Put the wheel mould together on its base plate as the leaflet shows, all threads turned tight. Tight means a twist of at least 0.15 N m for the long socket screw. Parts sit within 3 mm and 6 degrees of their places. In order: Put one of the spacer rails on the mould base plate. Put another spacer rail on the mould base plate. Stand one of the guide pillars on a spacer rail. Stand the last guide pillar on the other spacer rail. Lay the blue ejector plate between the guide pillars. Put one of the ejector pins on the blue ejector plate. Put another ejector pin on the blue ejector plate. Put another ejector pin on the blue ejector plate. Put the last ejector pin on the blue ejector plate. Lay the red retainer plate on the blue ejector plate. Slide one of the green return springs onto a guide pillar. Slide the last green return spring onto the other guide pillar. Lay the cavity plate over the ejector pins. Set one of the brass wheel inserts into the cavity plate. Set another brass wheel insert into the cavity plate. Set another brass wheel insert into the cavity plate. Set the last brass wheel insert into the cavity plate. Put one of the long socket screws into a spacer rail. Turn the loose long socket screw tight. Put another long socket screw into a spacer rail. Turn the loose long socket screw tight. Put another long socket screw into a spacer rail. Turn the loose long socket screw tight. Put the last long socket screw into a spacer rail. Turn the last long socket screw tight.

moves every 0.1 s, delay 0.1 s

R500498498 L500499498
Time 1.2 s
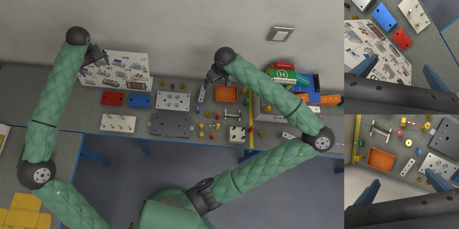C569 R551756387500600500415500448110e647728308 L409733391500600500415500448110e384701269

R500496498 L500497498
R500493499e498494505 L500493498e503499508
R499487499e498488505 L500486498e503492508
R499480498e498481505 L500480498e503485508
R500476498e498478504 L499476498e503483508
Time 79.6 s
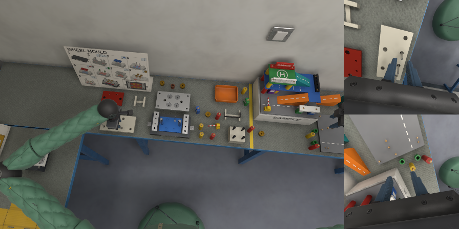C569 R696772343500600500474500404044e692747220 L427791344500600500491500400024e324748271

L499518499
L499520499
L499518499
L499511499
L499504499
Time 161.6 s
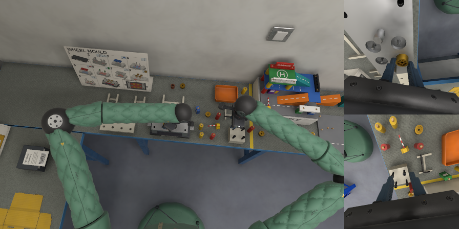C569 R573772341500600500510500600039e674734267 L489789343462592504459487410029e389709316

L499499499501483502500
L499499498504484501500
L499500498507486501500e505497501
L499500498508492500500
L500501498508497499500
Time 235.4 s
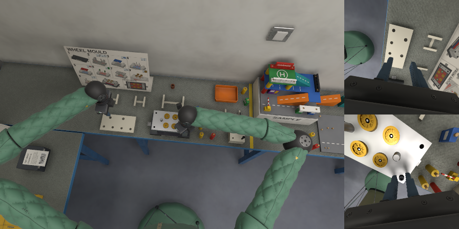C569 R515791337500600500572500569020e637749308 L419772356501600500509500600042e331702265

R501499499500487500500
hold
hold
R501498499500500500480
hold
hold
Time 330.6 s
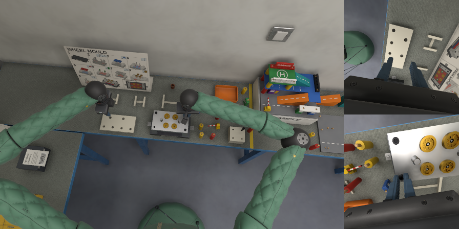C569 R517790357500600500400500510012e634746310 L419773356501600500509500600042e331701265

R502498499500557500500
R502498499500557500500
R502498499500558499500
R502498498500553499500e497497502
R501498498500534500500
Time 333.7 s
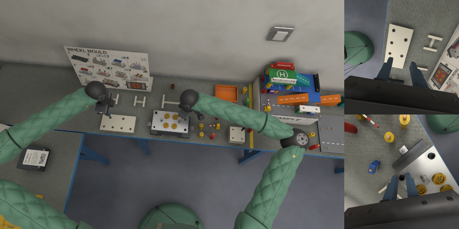C569 R517790357500600500446500416020e634748310 L419772356501600500509500600042e331701265

hold
R501499499500500500500
hold
R501499499500504500500
R501499499500523500500e499498501
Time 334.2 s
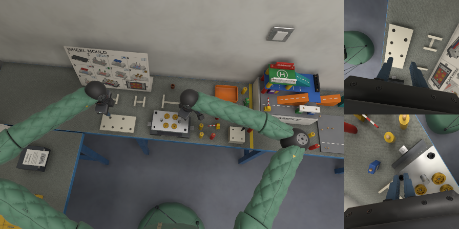C569 R517790357500600500446500416011e634748310 L419772356501600500509500600042e331701265

R501498499500543500500
R501498500500555500500
R501498500501557500500e497501502
R502498500501557500500
R502498499500557500500e498497501
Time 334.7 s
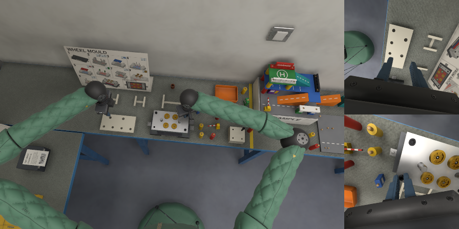C569 R517790357500600500404500471012e634747311 L419772356501600500509500600042e331701265

R502498499500556500500
R502498499500557500500
R502497499500557500500e497500502
R502498499500557500500
R502498499500556499500e497496502
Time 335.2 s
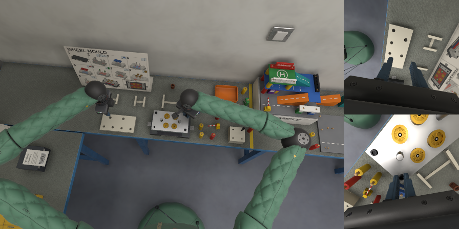C569 R517790357500600500426500567012e634745310 L419772356501600500509500600042e331702265

R501498498500553500500
R501498498500535500500
R501498499500515500500
hold
hold
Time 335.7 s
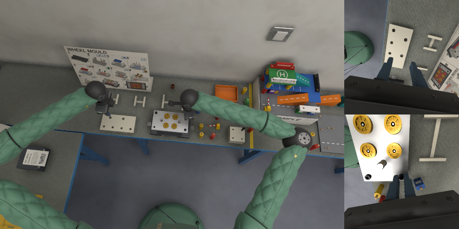C569 R517790357500600500487500599012e634744310 L419772356501600500509500600042e331702265

hold
hold
hold
R500497499
hold
hold
R500497499500500500510
R500497499500500500508
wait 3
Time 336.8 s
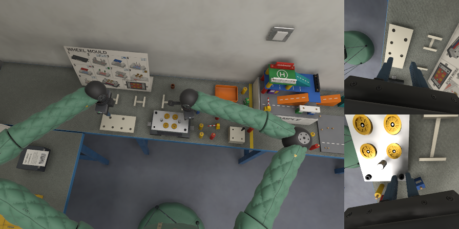C569 R517790357500600500488500599020e634744310 L419772356501600500509500600042e331702265

hold
R501500499500488501500
R501499499500466500500
R501499499500450500500e498505502
R501498499500443500500
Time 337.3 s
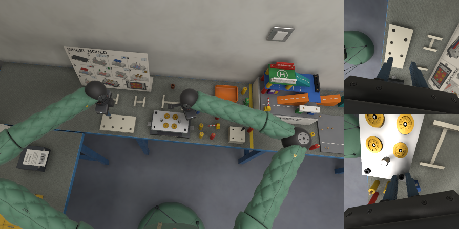C569 R517790357500600500458500591020e634745310 L419772356501600500509500600042e331702265

R501499499500443500500
R501500498500444500500e497504502
R501500499500442500500
R501498499500444500500
R501498499500443500500
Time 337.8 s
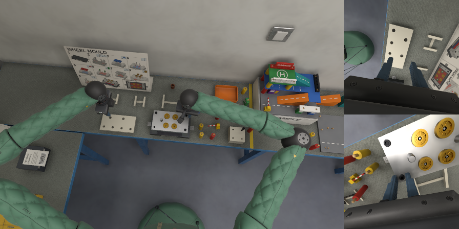C569 R517790357500600500401500511020e634746310 L419773356501600500509500600042e331702265

R501499499500444500500e497505502
R501499499500443500500
R500498499500443500500e498504502
R500499499500456500500
R501499499500477500500
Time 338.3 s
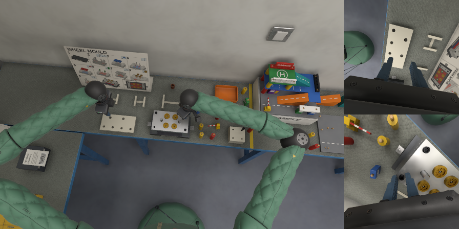C569 R517790357500600500437500422020e634747310 L419772356501600500509500600042e331702265

hold
R501498499500499500500
hold
hold
R501499499500501500480
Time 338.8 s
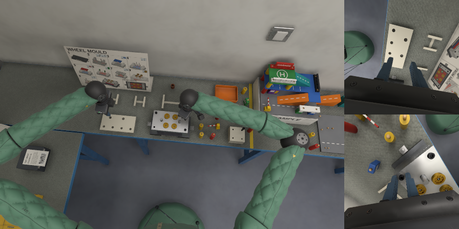C569 R517790357500600500447500415020e634748311 L419772356501600500509500600042e331701265

hold
hold
hold
R501498499500512500500
R501498499500533500500e497501502
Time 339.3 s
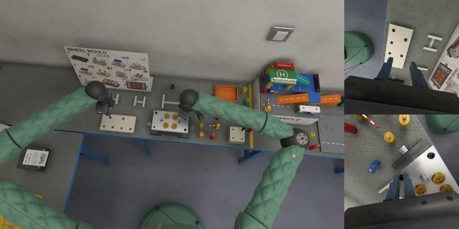C569 R517790357500600500445500416011e634748311 L419772356501600500509500600042e331701265

R501498499500550500500
R501498499501556500500e498497501
R501498499501557500500
R501498500501558500500
R501497500500556500500
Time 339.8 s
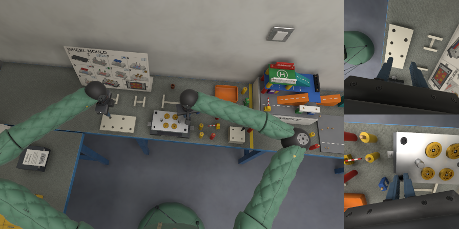C569 R517790357500600500400500492011e634746310 L418773356501600500509500600042e331703265

R501497499500557500500e497497502
R501498499500558500500
R501498499501556500500
R501498499500556500500e497499502
R501498499500557500500
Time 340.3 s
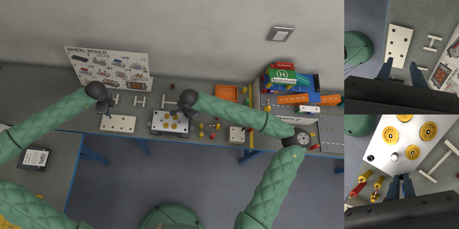C569 R517790357500600500441500580011e634745310 L419772356501600500509500600042e331702265

R501498499500544500500
R501498499501524500500
hold
hold
hold
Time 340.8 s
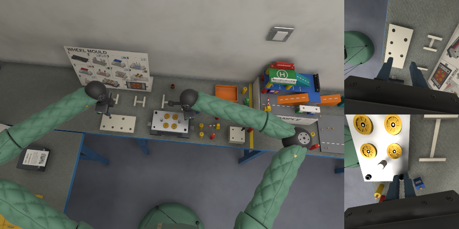C569 R517790357500600500487500599012e634744310 L419772356501600500509500600042e331702265

R501498499500500500516
hold
hold
hold
R501496499500499500500
R501489499500496500500
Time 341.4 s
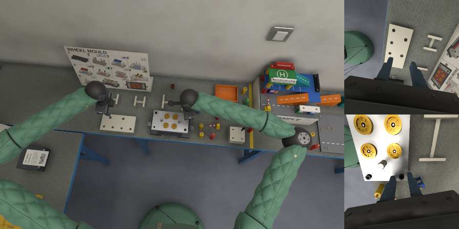C569 R517790357500600500487500599028e634744310 L419772356501600500509500600042e331702265

R502482498500490501500
R505478498500481501500
R510482497500473500500e504495497
R515488496500468500500
R519493495500462500500
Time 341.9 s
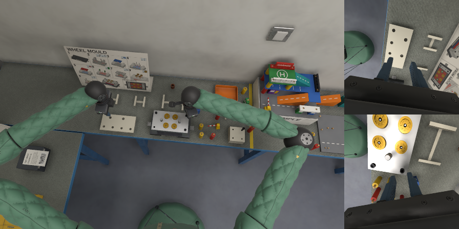C569 R519782356500600500462500593028e635741309 L419772356501600500509500600042e331702265

R523497494500455500500
R527498493500449500500e518508487
R528499493500448500500e518507486
R527499493500447500500e517506486
R527500493500447500500e516507486
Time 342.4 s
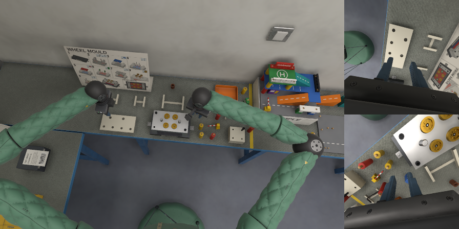C569 R531781354500600500407500536028e645743302 L419772356501600500509500600042e331701265

R527498493500447500500
R528499493500447500500
R527499493500447499500
R527499494500447499500e515505485
R526499494500448500500e515503484
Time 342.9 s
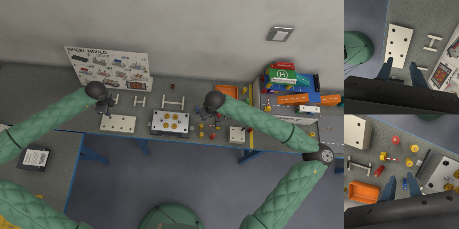C569 R545781351500600500417500444028e655746293 L419772356501600500509500600042e331702265

R527499493500447500500
R527498492500446500500
R527498493500447500500
R526499494500448500500e514504483
R527499493500446499500e513504483
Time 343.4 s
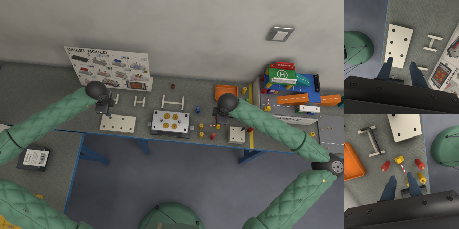C569 R559781348499600500496500400028e664748282 L419772356501600500509500600042e331702265

R527499493500446499500e514504482
R527499493500447500500e512504482
R526497494500447500500e513503482
R527499493500446500500e512504481
R526499493500448500500
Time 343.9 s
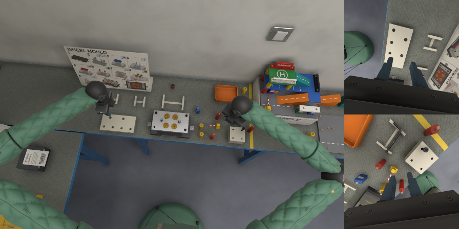C569 R573781345500600500580500441028e673749271 L419773356501600500509500600042e331702265

R527500493500448500500
R527500493500449500500
R527504493500456500500
R527508493500468500500
R521511494500482500500
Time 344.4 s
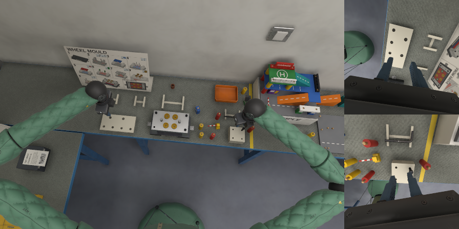C569 R587782342500600500597500526028e680751259 L419772356501600500509500600042e331701265

R512511496500492500500e503501493
R504507498
hold
hold
hold
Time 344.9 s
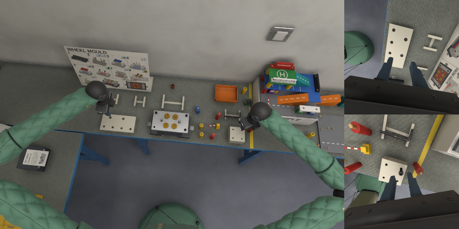C569 R593787340500600500591501542028e682752253 L419772356500600500509500600042e331702265

hold
hold
R499499499
R498499499
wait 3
R499502499
R499507499
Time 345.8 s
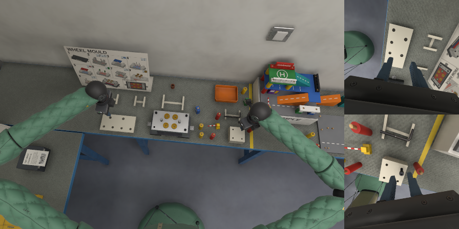C569 R593787340500600500591500541028e682752253 L419772356500600500509500600042e331702265

R500512499
R500514499
R500512499
R499507499
R499502499
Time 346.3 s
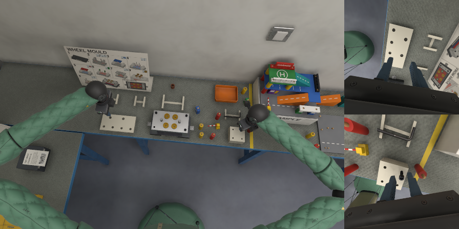C569 R593793340500600499591501541028e682754253 L419772356500600500509500600042e331702265

hold
hold
hold
R499498499501500500472
hold
hold
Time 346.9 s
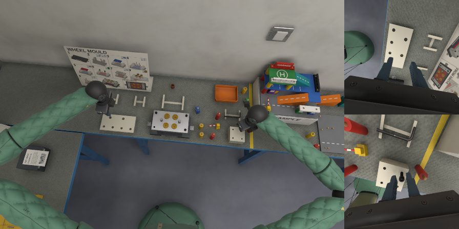C569 R593794340500600500591500541013e683754253 L419772356500600500509500600042e331702265

hold
R500496499
R500491499
R500483499
R499476499
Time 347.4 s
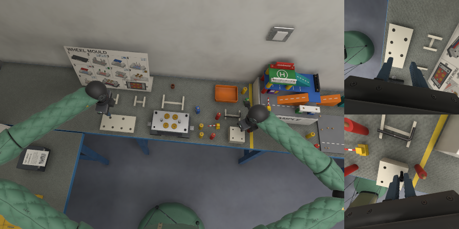C569 R593791340500600500591500541012e683753253 L419772356500600500509500600042e331702265

R499466499
R499457499e495488512
R496451500e492485515
R489451499500499499500
R479461499499497499500
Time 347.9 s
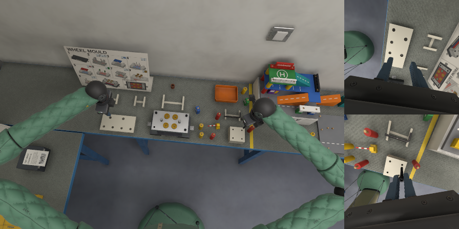C569 R592773340500600501591500541012e681748255 L419772356500600500509500600042e331701265

R467470500500495500500
R457484500500493500500
R450492499500491500500e475495541
R446497499500490500500e472497543
R444498499500490500500e469497544
